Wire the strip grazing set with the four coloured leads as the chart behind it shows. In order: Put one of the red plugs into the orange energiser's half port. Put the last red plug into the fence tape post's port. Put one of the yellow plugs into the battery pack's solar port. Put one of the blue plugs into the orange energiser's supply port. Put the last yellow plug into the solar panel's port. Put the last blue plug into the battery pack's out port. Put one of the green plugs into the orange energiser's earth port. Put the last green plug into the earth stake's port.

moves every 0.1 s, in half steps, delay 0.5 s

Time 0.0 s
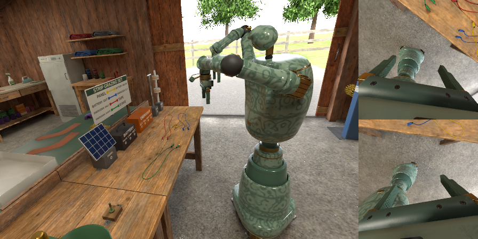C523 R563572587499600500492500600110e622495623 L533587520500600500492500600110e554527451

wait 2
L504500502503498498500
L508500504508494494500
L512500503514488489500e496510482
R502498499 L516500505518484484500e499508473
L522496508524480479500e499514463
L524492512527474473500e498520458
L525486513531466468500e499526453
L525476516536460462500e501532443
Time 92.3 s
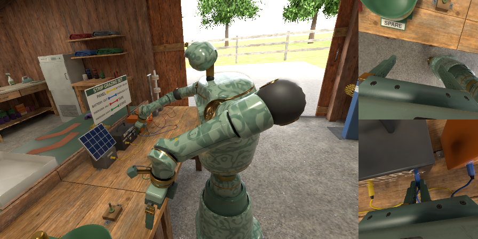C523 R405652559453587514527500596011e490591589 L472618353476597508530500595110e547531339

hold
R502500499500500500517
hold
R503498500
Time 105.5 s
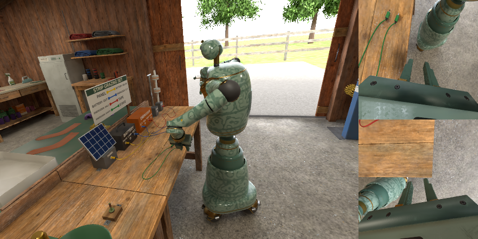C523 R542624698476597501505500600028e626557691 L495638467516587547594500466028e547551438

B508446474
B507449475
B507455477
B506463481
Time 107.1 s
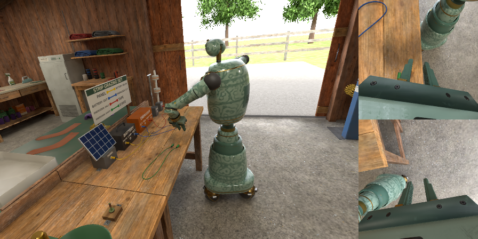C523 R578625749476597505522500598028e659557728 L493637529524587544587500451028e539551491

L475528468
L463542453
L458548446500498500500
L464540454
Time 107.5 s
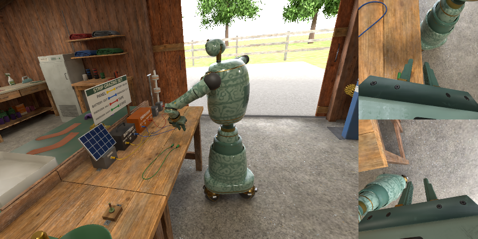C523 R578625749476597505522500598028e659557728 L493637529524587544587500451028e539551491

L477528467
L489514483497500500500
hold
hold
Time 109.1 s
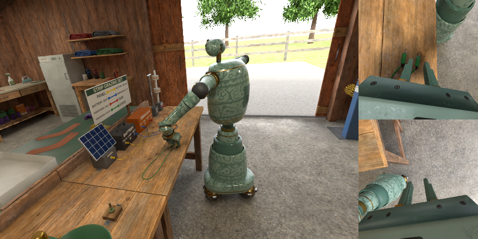C523 R578625749476597505522500598028e659557728 L482661516522587545590500456028e522563492

hold
hold
L502506499
L500504497500500500472
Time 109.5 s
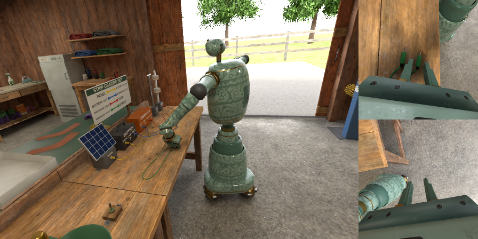C523 R578625749476597505522500598028e659557728 L482663516522587545590500456027e520565493

hold
hold
hold
hold
hold
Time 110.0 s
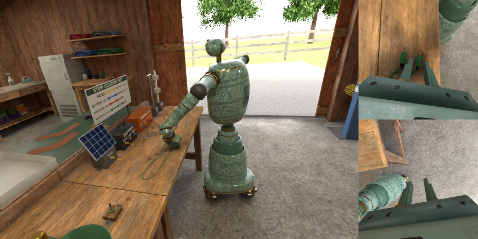C523 R578625749476597505522500598028e659557728 L482663516522587545590500456026e520565493

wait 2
L495480506500496500500
L494454515500492500500
L496430524500488500500
L492418532500484500500
L487422548502476499500
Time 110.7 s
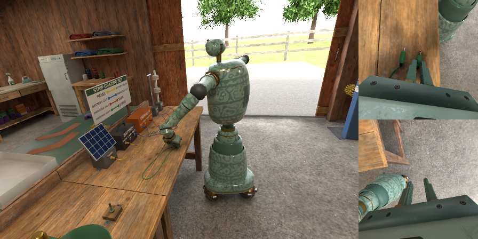C523 R578625749476597505522500598028e659557728 L482663516522587545590500456010e520565493

L480436566502470499500e526480497
L476458582502466499500
L473478595503462500500
L471492599501462502500
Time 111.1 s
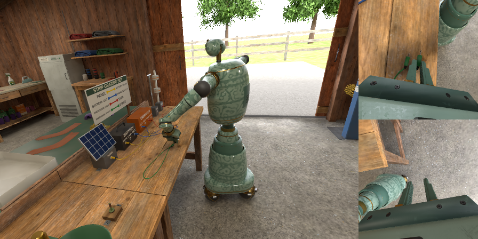C523 R578624749476597505522500598028e659557728 L480650521517587546594500465010e527559491

L471498599500462500500
L471500599500460500500
L471500596500460500500
L472500598501460502500
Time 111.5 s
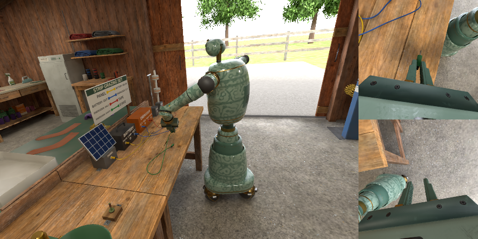C523 R578625749476597505522500598028e659557728 L475641537506587549599500489010e530555491

L472498598501462502500
L472498598500460500500
L473500595500460500500
L470500595501460502500
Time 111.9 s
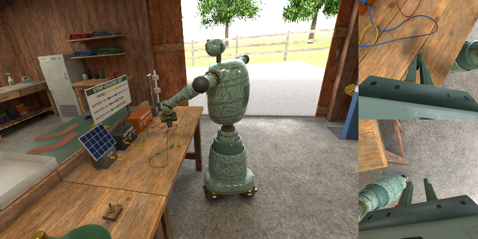C523 R578624749476597505522500598028e659557728 L468641558492587548598500518010e521555494

L468498596501460502500
L470498595500460500500
L473498595500458500500e422578579
L471498593501458502500
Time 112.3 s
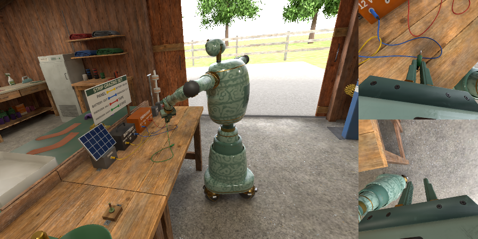C523 R578625749476597505522500598028e659557728 L462641579478587544590500545010e508564498

L471498593501460502500
L474500594500460500500
L475502591500460500500
L469510587500462500500
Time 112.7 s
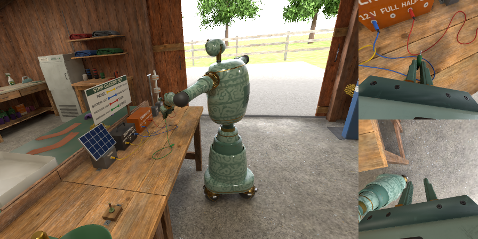C523 R578625749476597505522500598028e659557728 L455641600466587536573500569010e491581511

L465522575500464500500
L461538551500470500500
L457550529500478500500
L461550512500486500500
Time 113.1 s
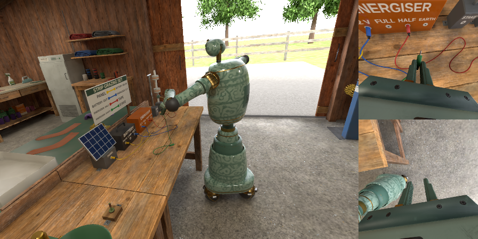C523 R578625749476597505522500598028e659557728 L449641620456587525549500587010e478593535

L472540504502490499500
L484524500
L495508497500498500500
hold
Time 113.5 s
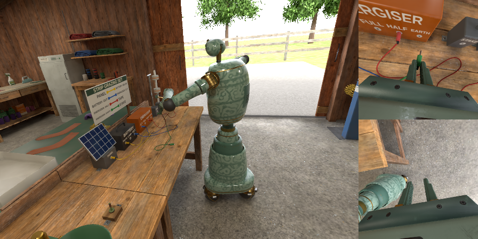C523 R578625749476597505522500598028e659557728 L440648633452587514529500596010e474600553

hold
hold
hold
L490502500
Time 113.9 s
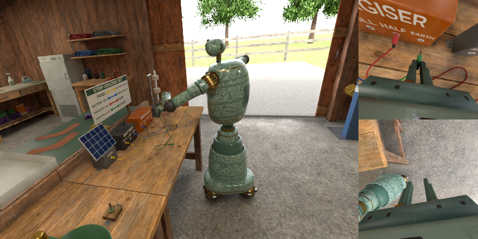C523 R578625749476597505522500598028e659557728 L436653633452587512525500597010e475602556

L477506500
L474506503
L477504503
L481500502
L484498502
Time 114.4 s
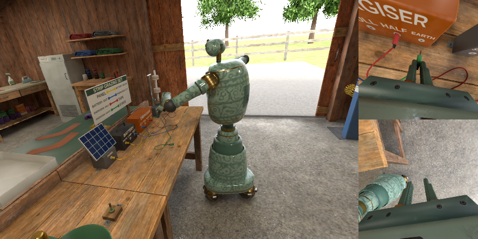C523 R578625749476597505522500598028e659557728 L435653633452587512525500597010e475602556

L487498503500502500500
L490498503
L490498503501500502500
hold
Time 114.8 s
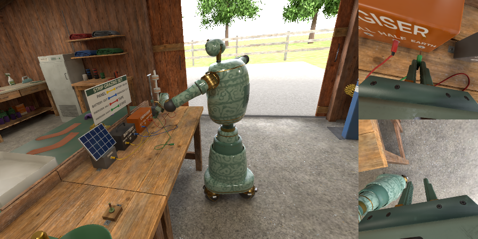C523 R578625749476597505522500598028e659557728 L430654634452587512524500597010e475602557

hold
L497498500
L504498499
L507496499
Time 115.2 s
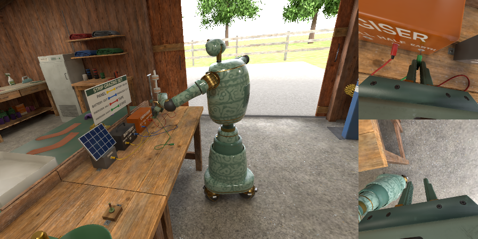C523 R578624749476597505522500598028e659557728 L429654634453587512525500597010e475602558

L506496498
L499496498
L491498502
L490498503
L491498502
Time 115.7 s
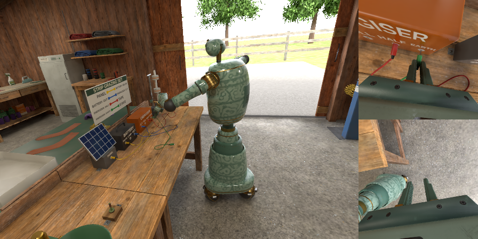C523 R578625749476597505522500598028e659557728 L430654634452587513525500597010e475602557

L494498502
hold
hold
hold
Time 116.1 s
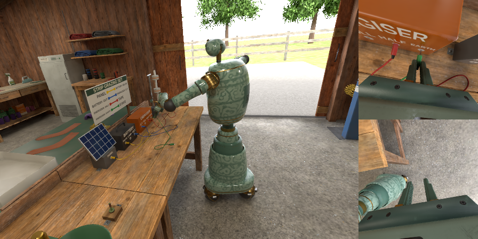C523 R578625749476597505522500598028e659557728 L429654634452587512525500597010e474602558

L494498502e497492502
L487498503
L484498505
L481500505
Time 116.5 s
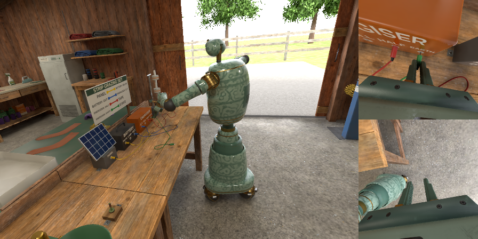C523 R578625749476597505522500598028e659557728 L428654634452587512525500597010e474602558

L479500506
L479500506
L478500504
hold
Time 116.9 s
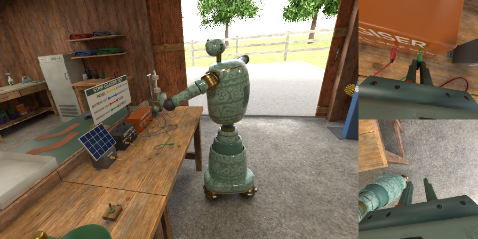C523 R578624749476597505522500598028e659557728 L427654635453587512525500597010e474601559

hold
L485500504
L491500502
L497500500
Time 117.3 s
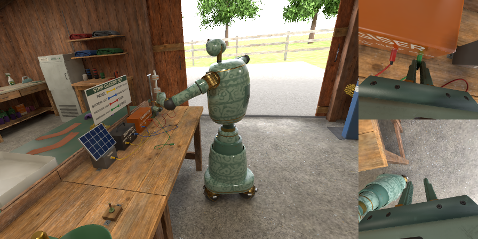C523 R579624749476597505522500598028e659557728 L426654635454588512525500597010e474601560

L502500499
L503500500
hold
hold
L503500500500500500518
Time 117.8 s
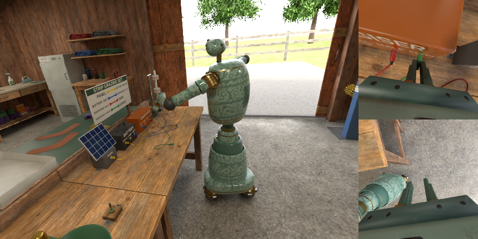C523 R578625749476597505522500598028e659557728 L426654635453587512525500597010e474601560

hold
L502498499
hold
hold
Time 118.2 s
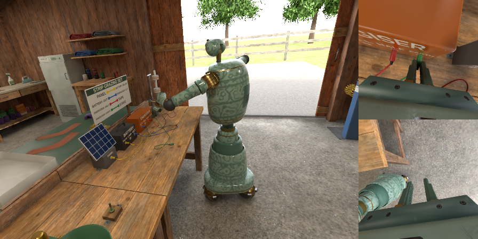C523 R578625749476597505522500598028e659557728 L426654635452587512525500597010e474601559

hold
L512478496
L524456492500502500500
L535440483500506500500
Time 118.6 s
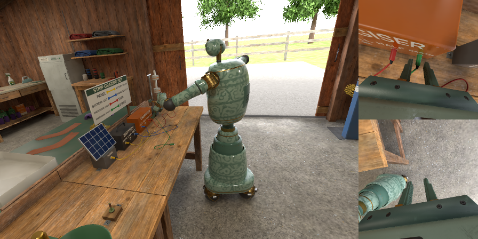C523 R578625749476597505522500598028e659557728 L426654635452587512525500597028e474601559

L540436474500512500500
L536452465500524500500
L527472456500532500500
L520488451499536498500
L517496451499538498500
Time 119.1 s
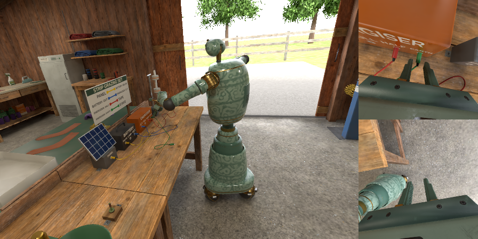C523 R578625749476597505522500598028e659557728 L430648634452587513526500597028e473598555

L517500454500538500500
L516500452500538500500
L516500452500538500500
L516500452502538499500
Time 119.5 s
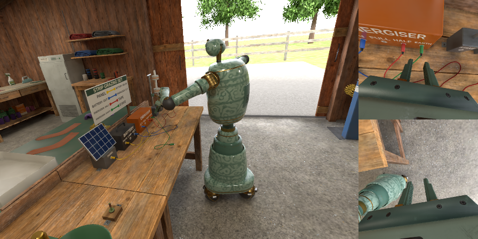C523 R578625749476597505522500598028e659557728 L437639626455586522544500590028e475594541

L516500452500538500500
L516498452500538500500
L517500454500538500500
L516500452500538500500
